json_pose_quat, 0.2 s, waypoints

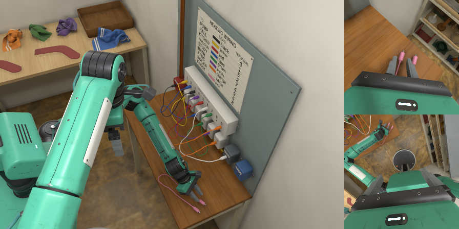R 348 6 1533, 0 0 -100, 0 -100 0, 110. L 629 119 846, 47 -39 -79, -64 -77 -1, 27. Base. Camera 417 -467 2110, 10 66 -74, 99 -16 -1
{"right": {"position": [0.348, 0.006, 1.533], "rotation": [0.001, 1.000, 0.000, -0.001], "gripper": 0.110}, "left": {"position": [0.629, 0.119, 0.846], "rotation": [0.109, 0.889, -0.324, 0.306], "gripper": 0.027}, "base": [0.000, 0.000, 0.000]}

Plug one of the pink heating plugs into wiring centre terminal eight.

{"right": {"rotation": [0.000, 1.000, 0.000, -0.001]}, "left": {"position": [0.644, 0.110, 0.818], "rotation": [0.131, 0.863, -0.388, 0.296]}}
